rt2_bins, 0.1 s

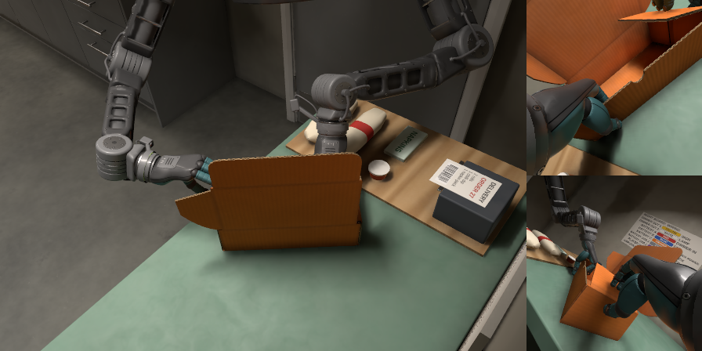R 517 -199 909, 23 62 -75, 18 73 66, 39, tips 15 19 125, 21 72 125, 4 74 125, -13 75 122. L 480 16 837, -5 0 -100, -98 18 5, 0, tips 16 -36 124, 21 -49 125, 5 -48 123, -13 -47 122. Base. Camera 1120 -81 1608, -67 -3 -74, 5 100 -8

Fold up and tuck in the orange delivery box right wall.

0 128 131 126 115 130 132 148 128 128 128 127 129 128 128 128 128 128 128 128 128 128 128 128 128 128 255 128 128 128 128 128 128 128 128 128 128 128 128 128 128 128
